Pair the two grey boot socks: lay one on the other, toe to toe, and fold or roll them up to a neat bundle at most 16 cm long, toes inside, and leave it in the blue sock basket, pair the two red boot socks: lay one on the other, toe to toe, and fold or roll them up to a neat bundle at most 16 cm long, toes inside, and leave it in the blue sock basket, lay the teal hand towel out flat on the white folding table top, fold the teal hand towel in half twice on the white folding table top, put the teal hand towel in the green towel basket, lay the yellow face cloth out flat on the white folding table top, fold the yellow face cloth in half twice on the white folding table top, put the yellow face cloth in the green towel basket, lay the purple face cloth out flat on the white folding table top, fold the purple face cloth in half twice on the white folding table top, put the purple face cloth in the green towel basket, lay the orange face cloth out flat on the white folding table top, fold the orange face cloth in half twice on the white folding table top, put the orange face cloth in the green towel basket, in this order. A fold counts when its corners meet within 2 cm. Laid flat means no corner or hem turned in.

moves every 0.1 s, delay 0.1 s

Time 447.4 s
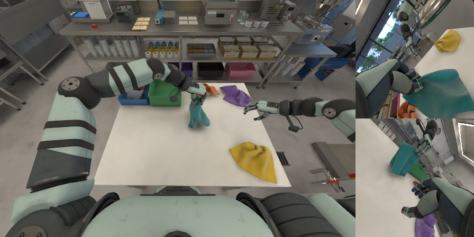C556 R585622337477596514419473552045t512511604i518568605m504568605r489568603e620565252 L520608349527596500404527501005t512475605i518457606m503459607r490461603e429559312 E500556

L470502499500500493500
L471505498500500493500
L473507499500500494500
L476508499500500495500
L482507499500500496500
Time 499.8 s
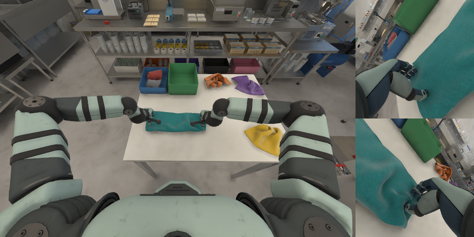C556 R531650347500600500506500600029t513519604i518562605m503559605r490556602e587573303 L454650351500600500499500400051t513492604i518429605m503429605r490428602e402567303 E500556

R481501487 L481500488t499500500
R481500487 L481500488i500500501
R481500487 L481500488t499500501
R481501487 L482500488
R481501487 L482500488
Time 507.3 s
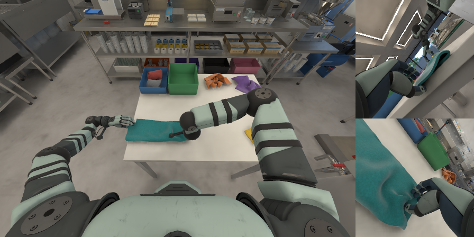C556 R508649333499600500507500600029t513519604i518561605m503559605r490556602e559570313 L426651342577564506436577496026t513481605i518444606m503443605r490443602e388606281 E500556

L500498499t500495500i500506500m500505500r500506500
L500499499t500495500i500506500m500505500r500506500
L500499499t500495500i500506500m500505500r500506500
L500499499t500494500i500506500m500505500r500506500
L499499499t500494500i500506500m500506500r500506500
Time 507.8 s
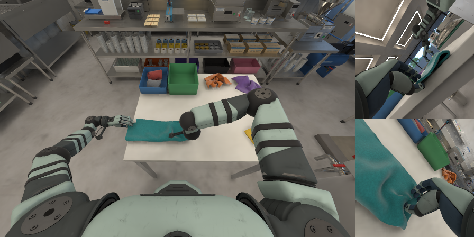C556 R508649333499600500507500600029t513519604i518561605m503559605r490556602e559570313 L426651342577564506436577496011t513474605i518452606m504451606r490452603e389606281 E500556

Lt500494500i500507499m500506500r500506500
L500499499499500501500t500494500i500508498m500506500r500506499
Lt500493500m500506500r500506499
L500499499t500492499i499504499m500506499
L500499499t500489496i499508497m500504498
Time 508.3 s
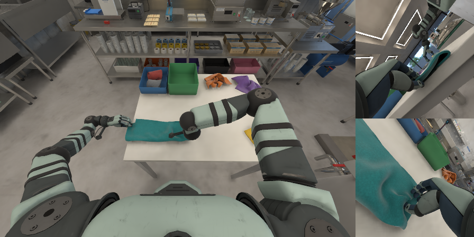C556 R508649333499600500507500600029t513519604i518561605m503559605r490556602e558570313 L425651342576565505436576495001t513471606i518457606m503457607r489461602e388605281 E500556

Lt501481493i498512495m501506496
Lt502476490i498515493m501508495
hold
Li499513494
Lt502476491
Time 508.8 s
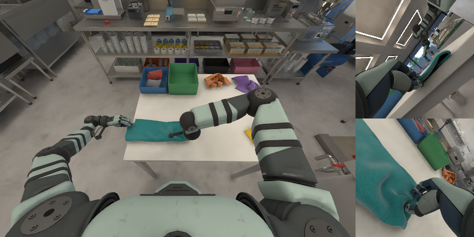C556 R508649333499600500507500600029t513519604i518561605m503559605r490556602e558570313 L425651342576565505436576495000t512470606i517457606m503458606r489462602e388606281 E500556

hold
hold
Lm501508496
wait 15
R500500499501499500500e498496500
R500499500503497500500t500497500i500503500m500502500r500503500e498493500
R500498501506495500500t500492500i500507500m500508500r500510500e496490500
R500497501508493500500t500489500i500510500m500512500r500511500e494488500
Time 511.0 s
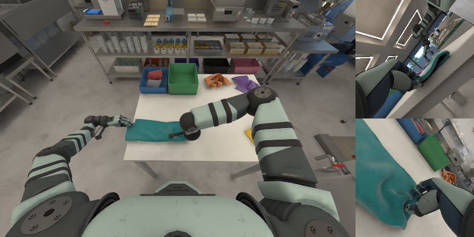C556 R508650333500600502505498600029t513519604i518561605m503559605r490556602e558569313 L425651342576565505436576495000t512469606i516457606m504457607r489462602e389606281 E500556

R500496501511492500500t500490501m500511500r500511500e492485499
R500496500512490500500m500506500r500508500e492487499 L501499498
R500496499511488501500t500497500e502489498
R500497498510487503500r500503500e516493497
R500498498508488503500
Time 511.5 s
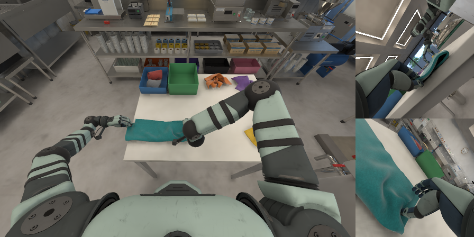C556 R507648334498598520488480597052t513507605i518571605m503572605r490571602e555562312 L425651342576565505436576495000t512469606i516457606m504457607r489462602e389606281 E500556

R500499497507488503500
R499499496506489503500
R498497497505491503500e511481493
R497497497504491503500
R497497497504492502500e484481498
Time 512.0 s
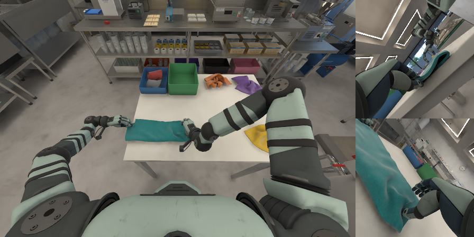C556 R506648334488594531471467590052t513507604i518571605m503572605r490572602e565557310 L425651342576565505436576495000t512469606i516457606m504457607r489462602e388606281 E500556

R498497498505492502500e477489501
R498497499505492503500
R499496500505491503500e475505503
R498496499505491504500e483515505
R498497498507489504500
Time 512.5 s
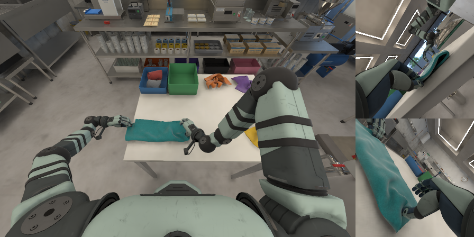C556 R505647333481592535459460582052t513507604i518571605m503572605r490572602e554552310 L425651342576565505436576495000t512469606i516457606m504457607r489462602e389606281 E500556

R497497498508487504500e507530505
R498498498508485505500e524527503
R499498497508485506500e531522501
R500498497507485506500e530517498
R500498497505485506500e525512496
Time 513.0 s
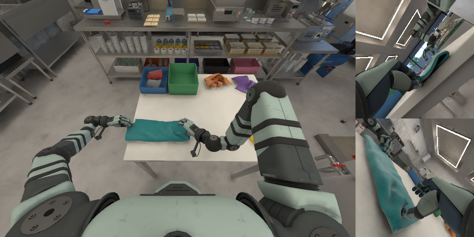C556 R503646332466585540445447565052t513507604i518571605m503572605r490572602e559564312 L425651342576565505436576495000t512469606i516457606m504457607r489462602e388606281 E500556

R500499497504484506500e523510495
R500499496504484506500e521509495
R500499496504485506500e519510495
R501499496504485506500e518509495
R501499496504486505500e516509495
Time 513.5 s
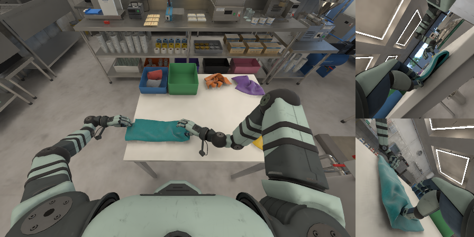C556 R502645331446577535436436543052t513507604i518571605m503572605r490572602e571569310 L425651342576565505436576495000t512469606i516457606m504457607r489462602e388606281 E500556

R501500496503489504500e514510495
R501499498502492503500
R501500498501495502500
hold
hold
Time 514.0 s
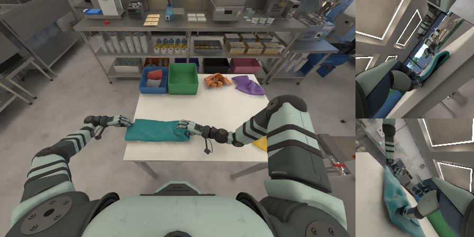C556 R502645330436572528434430528052t513507604i518571605m503572605r490572602e577573308 L425651342576565505436576495000t512469606i516457606m504457607r489462602e388605281 E500556

hold
hold
hold
R501499499
R502499499
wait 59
R501499501
R501499502500500501500
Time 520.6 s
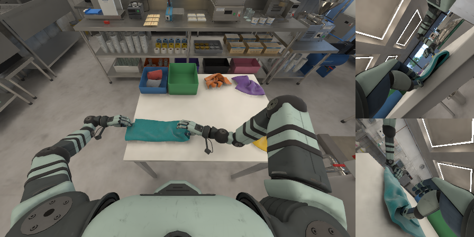C556 R502645330436571527434430528052t513507604i518571605m503572605r490572602e577573308 L425651342576565505436576495000t512469606i516457606m504457607r489462602e388605281 E500556

R501498503
R501498504500499501500
R500497506
R499498506
R497498505
